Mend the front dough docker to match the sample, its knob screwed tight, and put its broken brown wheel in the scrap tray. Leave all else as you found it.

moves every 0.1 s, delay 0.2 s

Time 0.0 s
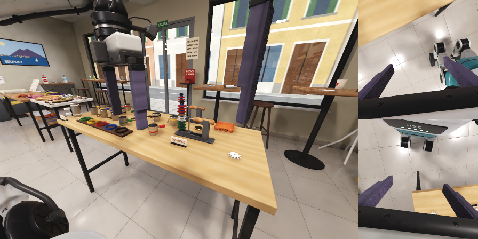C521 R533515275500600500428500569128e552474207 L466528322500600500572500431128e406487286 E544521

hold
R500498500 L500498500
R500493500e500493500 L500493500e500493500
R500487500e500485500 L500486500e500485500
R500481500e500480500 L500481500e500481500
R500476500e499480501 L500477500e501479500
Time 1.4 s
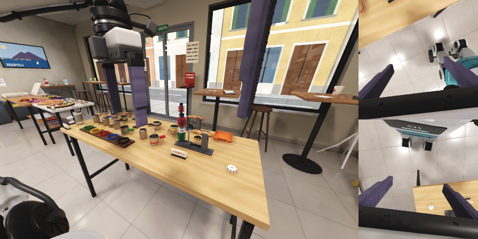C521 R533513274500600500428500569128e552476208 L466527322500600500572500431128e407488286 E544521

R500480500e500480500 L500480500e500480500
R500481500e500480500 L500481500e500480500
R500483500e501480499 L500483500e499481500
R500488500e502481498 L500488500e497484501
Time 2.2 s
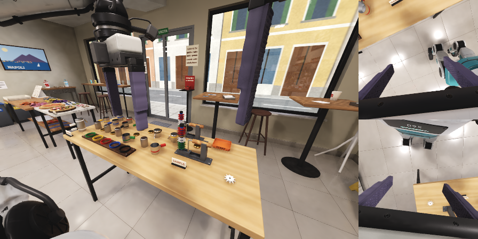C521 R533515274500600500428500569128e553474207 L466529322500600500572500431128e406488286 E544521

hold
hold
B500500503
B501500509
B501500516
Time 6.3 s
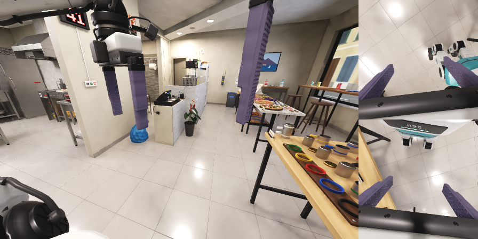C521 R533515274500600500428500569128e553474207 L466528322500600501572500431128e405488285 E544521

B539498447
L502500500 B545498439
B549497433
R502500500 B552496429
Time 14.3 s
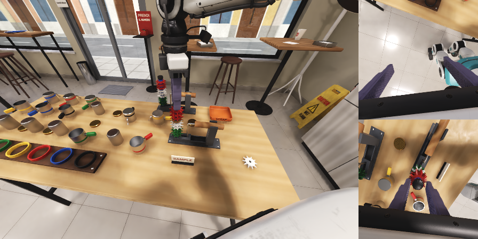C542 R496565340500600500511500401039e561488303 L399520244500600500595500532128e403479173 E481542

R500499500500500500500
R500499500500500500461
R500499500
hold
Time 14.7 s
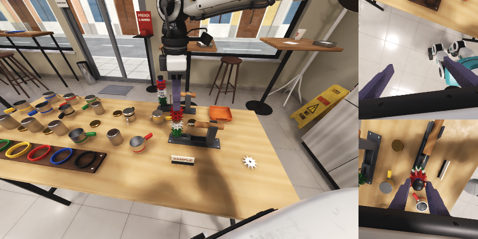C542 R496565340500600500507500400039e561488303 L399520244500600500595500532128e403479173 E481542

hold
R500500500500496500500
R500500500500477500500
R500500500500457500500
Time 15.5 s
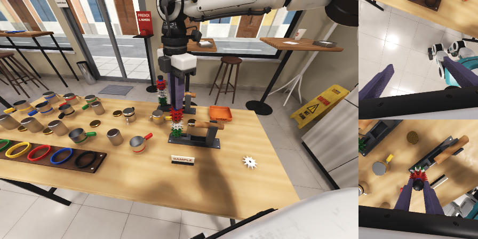C542 R496565340500600500566500425026e563491305 L399520244500600500595500532128e403479173 E481542

R500500500500446500500e504508505
R500500500500446501500
R500500500500446501500
R500500500500446500500
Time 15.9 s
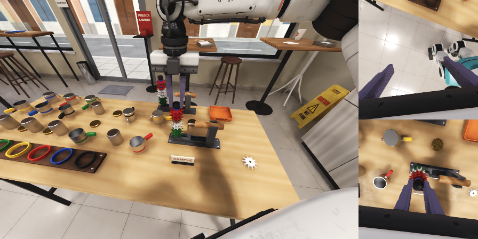C542 R496565340500600500600500498026e565496309 L399520244500600500595500532128e403479173 E481542

R500500500500446501500
R500500500500446501500e502508504
R500500500500446500500
R500500500500446500500
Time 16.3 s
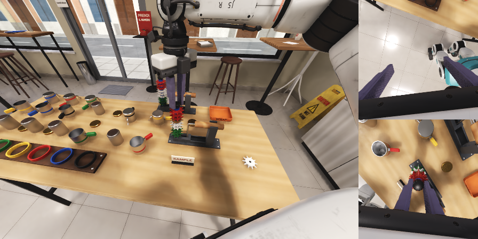C542 R497565340500600500561500579026e566502312 L399520244500600500595500532128e403479173 E481542

R500500500499446500500
R500500500499446500500
R499500500500447500500e500506503
R499500499500447500500
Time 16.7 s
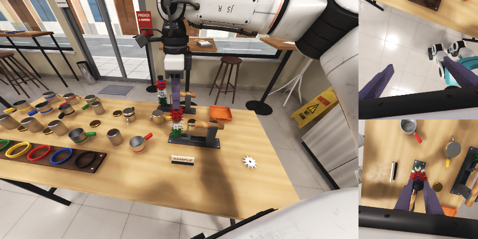C542 R497565340500600500492500600026e566505313 L399520244500600500595500532128e403479173 E481542

R500500499500446500500
R500500500499446500500
R500500500499446500500e499505502
R500500500500446500500
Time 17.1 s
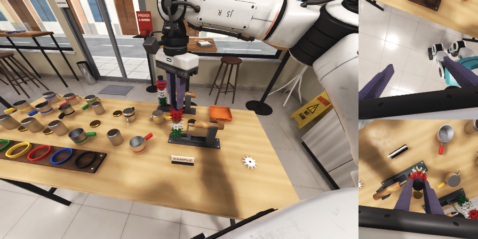C542 R496565340500600500422500562026e567509315 L399520244500600500595500532128e403479173 E481542

R500500499500446500500
R500500500500450500500
R500500500500469500500
hold
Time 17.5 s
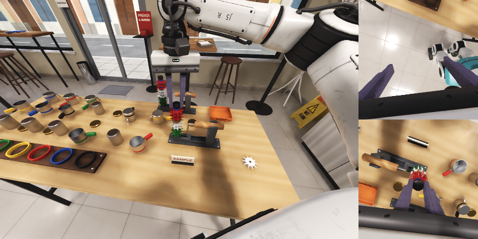C542 R496565340500600500401500485026e567512316 L399520244500600500595500532128e403479173 E481542

hold
hold
R500500500500500500511
hold
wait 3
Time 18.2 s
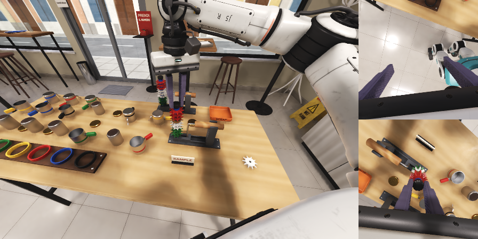C542 R496565340500600500405500468026e567513316 L399520244500600500595500532128e403479173 E481542

hold
R500500500500513500500
R500500500500536500500e499493498
R500500500499551500500
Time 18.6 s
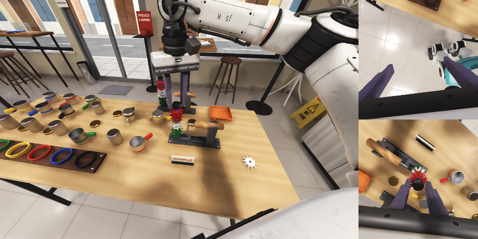C542 R496565340500600500405500468037e567513316 L399520244500600500595500532128e403479173 E481542

R500500500499556500500
R500500500500557500500
R500499500500556500500e500490496
R500500500500556500500
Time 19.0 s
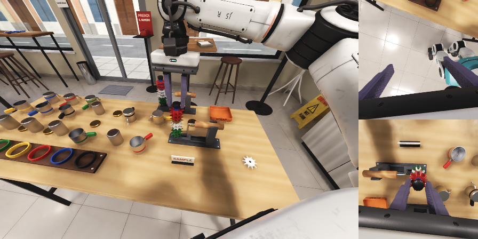C542 R496565340500600500406500535037e566510316 L399520244500600500595500532128e403479173 E481542

R500500500500557500500
R500500500500557500500
R500500500500556500500e499490495
R500500500500556500500
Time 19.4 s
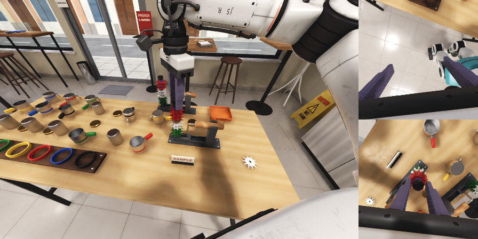C542 R496565340500600500467500594037e567507314 L399520244500600500595500532128e403479173 E481542

R500499500500557500500
R500500500500557500500
R500500500500557500500e498489495
R500500500500556500500
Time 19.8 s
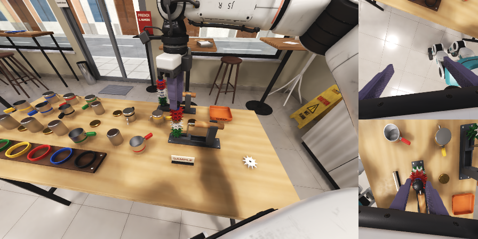C542 R497565340500600500551500586037e566502312 L399520244500600500595500532128e403479174 E481542

R500500500500556500500
R500500499500557500500
R500500500500557500500e496487492
R500500500500556500500
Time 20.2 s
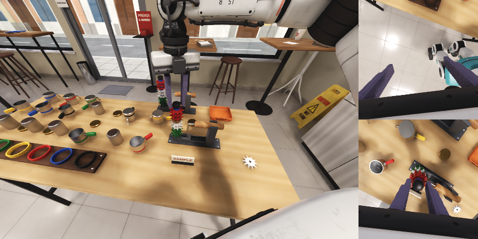C542 R497565340500600500599500517037e565498310 L399520244500600500595500532128e403479174 E481542

R500500500500556500500
R500500500500556500500
R500500500500557499500
R500500500500544500463
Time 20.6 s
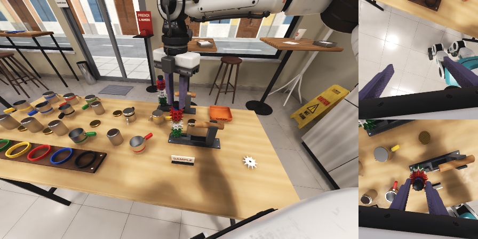C542 R496565340499600500569500427037e564492306 L399520244500600500595500532128e403479174 E481542

R500500500500520500500
hold
hold
R500500500500500500500
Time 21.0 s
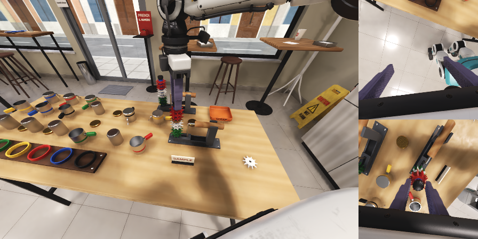C542 R497565340500600500525500403037e562489304 L399520244500600500595500532128e403479174 E481542

hold
R500500500500487500500e500500501
R500500500500464500500
R500500500500448500500
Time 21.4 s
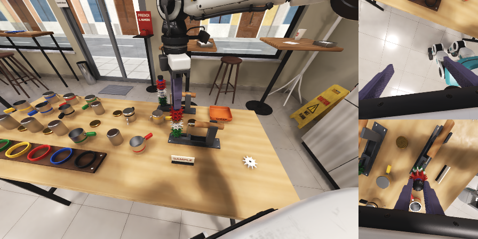C542 R497565340500600500525500403027e562490304 L399520244500600500595500532128e403479174 E481542

R500500500500443500500
R500500500500443500500
R500500500500443500500e503510506
R500500500500443500500
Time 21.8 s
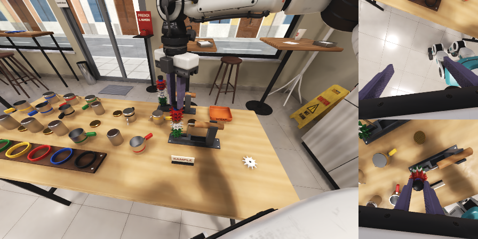C542 R497565340500600500587500451027e565495308 L399520244500600500595500532128e403479173 E481542

R500500500500443500500
R500500500499443500500
R500500500499443500500
R500500500500443500500e502508504
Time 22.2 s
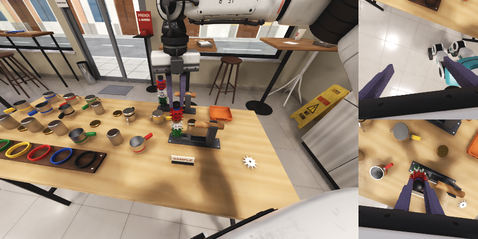C542 R496565340500600500594500535027e566500311 L399520244500600500595500532128e403479173 E481542

R500500500500444501500
R500500500500444500500
R500500500500443500500
R500500500499443500500e501507503
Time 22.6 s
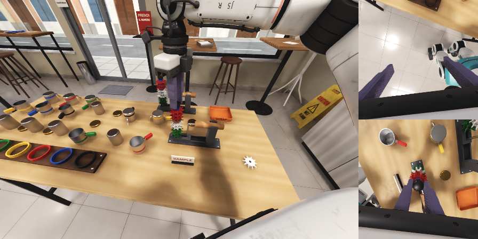C542 R496565340500600500543500590027e566503312 L399520244500600500595500532128e403479174 E481542

R500500500500443500500
R500500499500443500500
R500500500500443500500
R500500500500443500500
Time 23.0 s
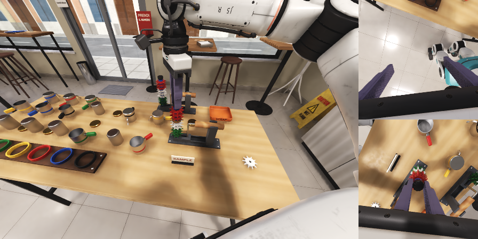C542 R496565340500600500459500591027e566507314 L399520244500600500595500532128e403479173 E481542

R500500500500443500500e499505502
R500500500500443500500
R500500500500443500500
R500500500500443500500
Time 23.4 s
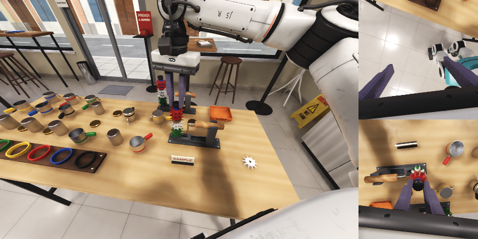C542 R496565340500600500404500526027e566510316 L399520244500600500595500532128e403479173 E481542

R499500500500443500500e499505502
R499500500500456500500
R499500500500479500500
hold
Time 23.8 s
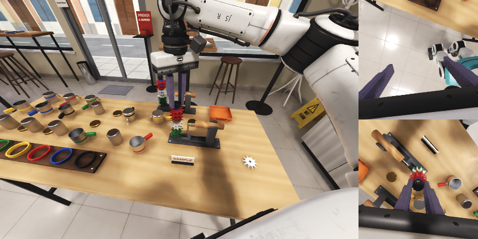C542 R497565340500600500418500443027e566513317 L399520244500600500595500532128e403479173 E481542

R500500500
hold
R500500500500500500510
hold
hold
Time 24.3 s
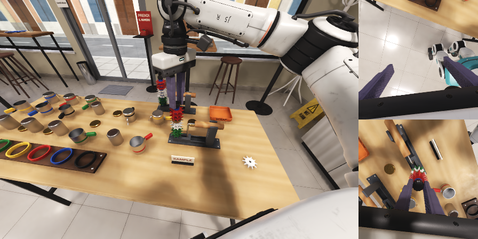C542 R497565340500600500430500429027e566514317 L399520244500600500595500532128e403479173 E481542

hold
hold
hold
R500500500500513500500
R500500500500536500500
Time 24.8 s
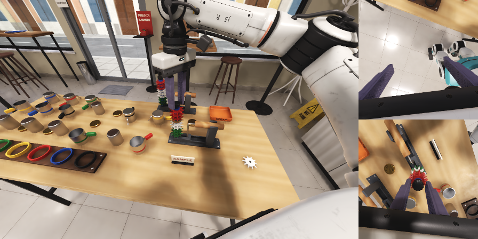C542 R496565340500600500430500429037e566514317 L399520244500600500595500532128e403479173 E481542

R500500500500552500500
R500500500500556500500e501491497
R500500500500557500500
R500499500500557500500
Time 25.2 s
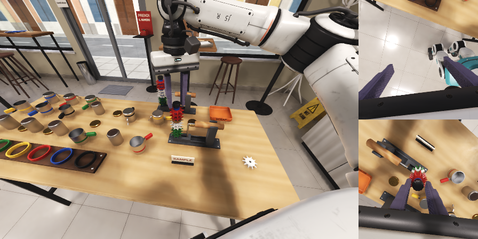C542 R496565340500600500402500479037e566513317 L399520244500600500595500532128e403479173 E481542

R500500500500557500500
R500500500500557500500e501491496
R500500500500557500500
R500500500500557500500
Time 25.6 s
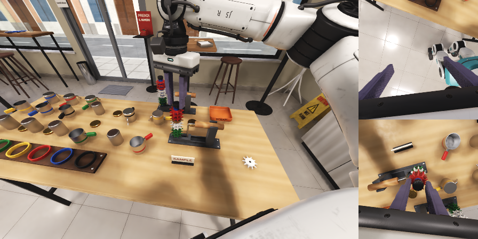C542 R496565340500600500428500570037e566508315 L399520244500600500595500532128e403479173 E481542

R500500500500557500500
R500500500500557500500e500490495
R500500500500557500500
R500499500500557500500
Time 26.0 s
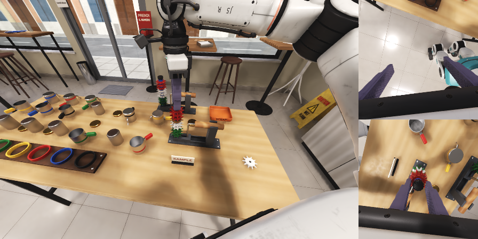C542 R497565340500600500508500600037e566505313 L399520244500600500595500532128e403479173 E481542

R500500500500557500500
R500500500500557500500e499489494
R500500500500557500500
R500499500501556500500
